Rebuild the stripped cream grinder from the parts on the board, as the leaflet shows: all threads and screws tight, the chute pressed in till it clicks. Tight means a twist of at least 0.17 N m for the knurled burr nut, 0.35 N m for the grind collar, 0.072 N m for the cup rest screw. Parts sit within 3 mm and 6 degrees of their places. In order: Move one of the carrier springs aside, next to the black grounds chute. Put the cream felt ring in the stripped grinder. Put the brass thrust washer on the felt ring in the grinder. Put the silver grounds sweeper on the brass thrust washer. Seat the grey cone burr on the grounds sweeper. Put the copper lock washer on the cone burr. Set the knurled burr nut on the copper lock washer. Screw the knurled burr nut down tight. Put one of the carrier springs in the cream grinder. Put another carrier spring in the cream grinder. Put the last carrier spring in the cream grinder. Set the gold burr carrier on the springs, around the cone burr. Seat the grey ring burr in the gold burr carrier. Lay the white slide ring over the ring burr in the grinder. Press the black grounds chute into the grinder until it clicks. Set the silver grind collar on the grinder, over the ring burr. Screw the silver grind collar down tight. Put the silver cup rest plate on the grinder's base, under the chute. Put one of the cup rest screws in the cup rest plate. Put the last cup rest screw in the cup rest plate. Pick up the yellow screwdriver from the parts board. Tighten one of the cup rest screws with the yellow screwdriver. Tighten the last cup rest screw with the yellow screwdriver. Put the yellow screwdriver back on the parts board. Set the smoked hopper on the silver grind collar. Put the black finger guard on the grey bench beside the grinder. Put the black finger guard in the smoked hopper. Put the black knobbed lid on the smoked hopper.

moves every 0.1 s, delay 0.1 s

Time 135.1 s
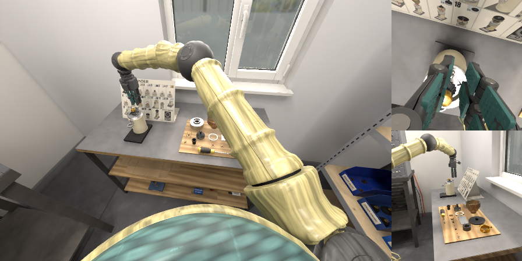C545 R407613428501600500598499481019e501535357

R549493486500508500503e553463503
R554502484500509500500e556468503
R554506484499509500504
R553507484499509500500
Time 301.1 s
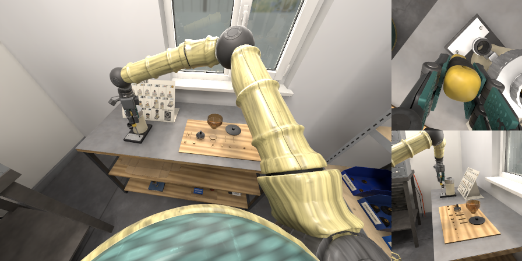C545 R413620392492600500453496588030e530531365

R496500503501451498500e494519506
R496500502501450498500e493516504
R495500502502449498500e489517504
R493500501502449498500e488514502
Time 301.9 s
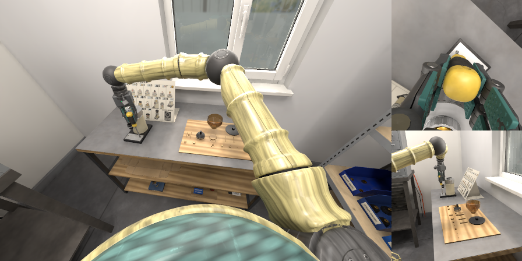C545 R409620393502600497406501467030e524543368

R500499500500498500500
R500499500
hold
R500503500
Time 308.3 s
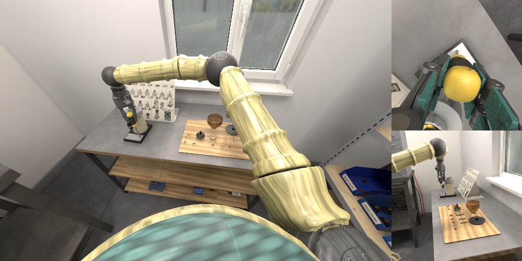C545 R408621393502600497410501456030e523545368

R505503501499541502500e510492500
R506502501499550503500e512492501
R506503500499551502500e511489499
R505502499499551501500e508486497
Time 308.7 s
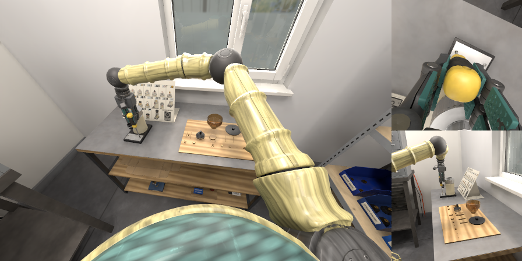C545 R410622394496600497401497514030e527543368

R504502497499550501500e506484496
R504502496499550501500e505482495
R504502496499550502500e503480494
R503502496498549502500e500479492
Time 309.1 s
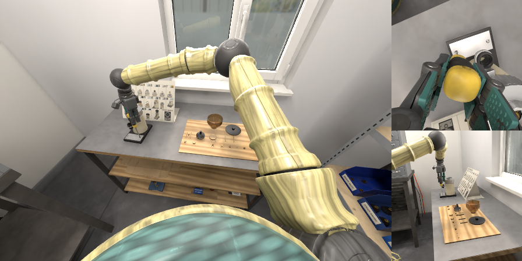C545 R412622392492600500438495578030e531536367

R502502496498549501500e496478490
R500502494499549501500e491477489
R500502494499549501500e488477488
R499502495498549501500e484477486
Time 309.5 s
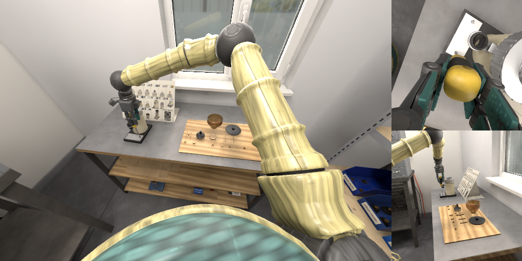C545 R413622390490599506507495600030e530526363

R498502495497549501500e481477484
R497502495498550501500e478478483
R496502495498551501500e475479481
R495502496497551501500e472481480
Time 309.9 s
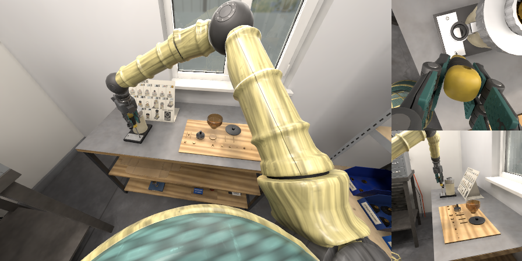C545 R412622388493599511574498568030e524515356

R494502497497552502500e471483480
R494502498498554502500e470485479
R493502499498557502500e468487478
R493502500498559502500e467490478
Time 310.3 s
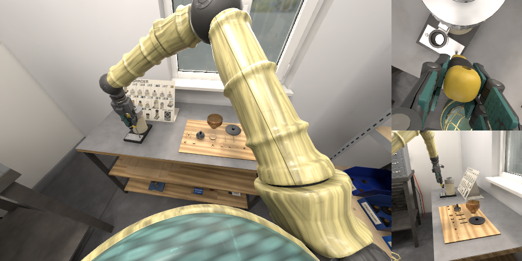C545 R410622388499599512600502494030e512507347

R494502502499559503500e468492478
R495502504499559503500e470494479
R496502505499559503500e471497481
R497500505499550502500e477497484
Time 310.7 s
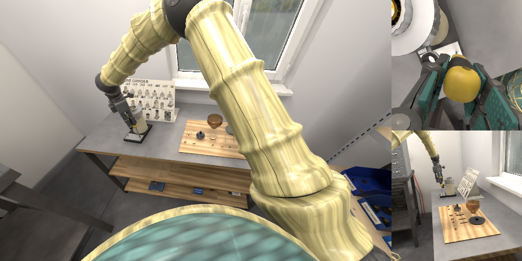C545 R408622389504600508558504418030e499503338

R498497502500527500500e487497489
R500494499501499499500
R502494496502469498500e512498506
R503497495502449498500e523501515
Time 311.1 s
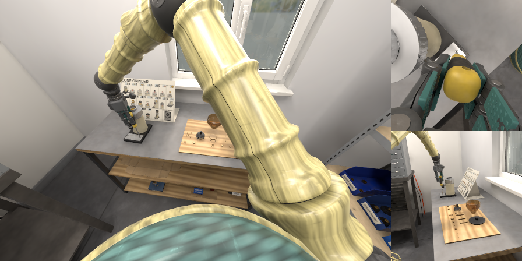C545 R408620389506600508545504411030e496502335

R504500495501441497500e528505520
R505500496500441497500e530508522
R506500497500441497500e531510523
R506500499501442498500e531513524
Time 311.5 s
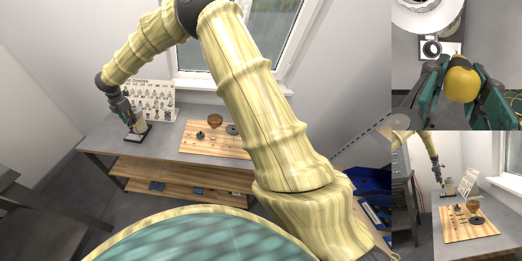C545 R409620387502599511595502468030e505503341

R506500501501444498500e531516524
R506500501501446497500e529518523
R505499502501448497500e527520522
R504500503501448498500e524522520
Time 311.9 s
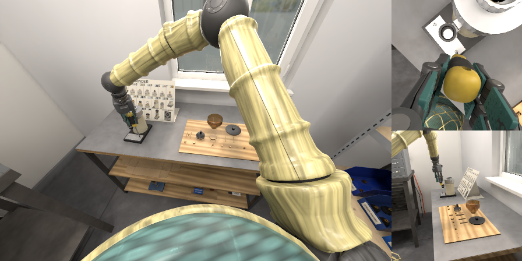C545 R412620388495599511587499550030e518510351

R503500504501449498500e522524519
R503500504501451498500e518524517
R502500505501451498500e515524516
R500500505501451498500e511525514
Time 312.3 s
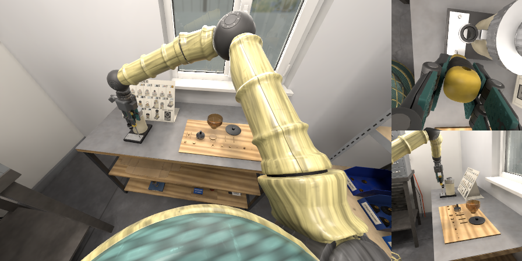C545 R413620390491599506519496598030e529522361

R500499505501451497500e507524512
R499500505501450497500e504525511
R498500505501451498500e501522509
R497500504501452498500e498520507
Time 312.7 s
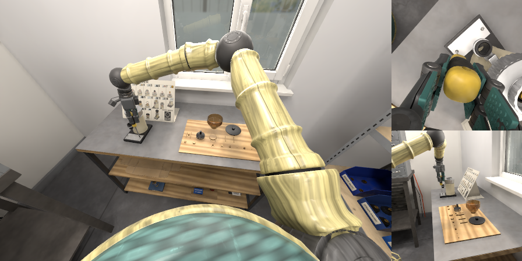C545 R413620392492600501456496590030e531530365

R496500503501451498500e495520506
R495500503501450498500e493517504
R495500502501450498500e491516503
R494499501502449498500e490514502
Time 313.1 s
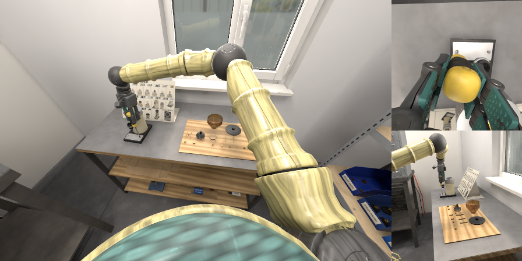C545 R411620393496600497407497536030e529539368

R494500499501449498500e488514502
R494500498501448498500e489511501
R495500499501462498500e492507500
R498500499501483499500
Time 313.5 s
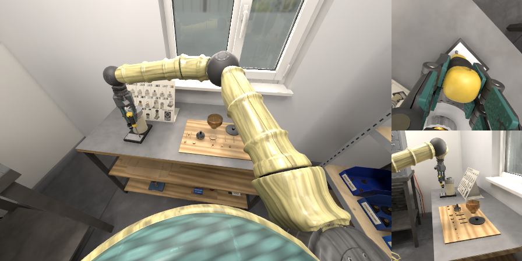C545 R409620393502600497409501459030e524545368

hold
hold
R500500500500500500500
R499503500
